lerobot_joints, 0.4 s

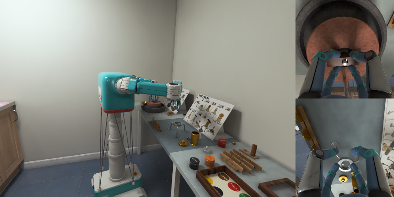R joints 69 62 -62 104 88 -92 120, 458 -271 165, 0 -1 -100, 44 -90 0, 40, tips 0 -27 123, 27 0 123, 0 27 123, -27 0 123. L joints 71 52 -69 88 -93 81 5, 513 231 112, 1 -9 -100, 71 -70 7, 29, tips 0 23 122, 22 0 123, 0 -20 122, -20 0 122. Torso joints 478. Base. Camera -238 -1237 532, 40 89 -23, 91 -41 2
{"right_j1.pos": 69.2, "right_j2.pos": 61.8, "right_j3.pos": -61.5, "right_j4.pos": 104.1, "right_j5.pos": 87.8, "right_j6.pos": -92.1, "right_j7.pos": 119.7, "right_grip.pos": 32, "right_thumb_x.pos": 0.0, "right_thumb_y.pos": -26.7, "right_thumb_z.pos": 123.2, "right_index_x.pos": 26.8, "right_index_y.pos": 0.0, "right_index_z.pos": 123.3, "right_middle_x.pos": 0.0, "right_middle_y.pos": 26.8, "right_middle_z.pos": 123.2, "right_ring_x.pos": -26.5, "right_ring_y.pos": 0.0, "right_ring_z.pos": 123.3, "left_j1.pos": 71.2, "left_j2.pos": 51.9, "left_j3.pos": -69.3, "left_j4.pos": 88.2, "left_j5.pos": -92.7, "left_j6.pos": 81.0, "left_j7.pos": 4.7, "left_grip.pos": 23, "left_thumb_x.pos": 0.0, "left_thumb_y.pos": 22.7, "left_thumb_z.pos": 122.0, "left_index_x.pos": 21.8, "left_index_y.pos": 0.0, "left_index_z.pos": 122.7, "left_middle_x.pos": 0.0, "left_middle_y.pos": -20.1, "left_middle_z.pos": 122.2, "left_ring_x.pos": -19.5, "left_ring_y.pos": 0.0, "left_ring_z.pos": 122.3, "t1.pos": 478.3, "forward.pos": 0.0, "left.pos": 0.0, "turn_left.pos": 0.0}

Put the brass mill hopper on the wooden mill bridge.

{"right_j1.pos": 69.2, "right_j2.pos": 61.8, "right_j3.pos": -61.5, "right_j4.pos": 104.1, "right_j5.pos": 87.8, "right_j6.pos": -92.1, "right_j7.pos": 119.7, "right_grip.pos": 32, "right_thumb_x.pos": 0.0, "right_thumb_y.pos": -26.6, "right_thumb_z.pos": 123.2, "right_index_x.pos": 26.9, "right_index_y.pos": 0.0, "right_index_z.pos": 123.5, "right_middle_x.pos": 0.0, "right_middle_y.pos": 27.1, "right_middle_z.pos": 123.3, "right_ring_x.pos": -27.2, "right_ring_y.pos": 0.0, "right_ring_z.pos": 123.2, "left_j1.pos": 70.6, "left_j2.pos": 52.6, "left_j3.pos": -68.5, "left_j4.pos": 88.4, "left_j5.pos": -91.9, "left_j6.pos": 80.3, "left_j7.pos": 3.9, "left_grip.pos": 12, "left_thumb_x.pos": 0.0, "left_thumb_y.pos": 10.7, "left_thumb_z.pos": 116.8, "left_index_x.pos": 1.1, "left_index_y.pos": 0.0, "left_index_z.pos": 112.5, "left_middle_x.pos": 0.0, "left_middle_y.pos": -1.2, "left_middle_z.pos": 112.7, "left_ring_x.pos": -1.0, "left_ring_y.pos": 0.0, "left_ring_z.pos": 112.5, "t1.pos": 478.3, "forward.pos": 0.0, "left.pos": 0.0, "turn_left.pos": 0.0}
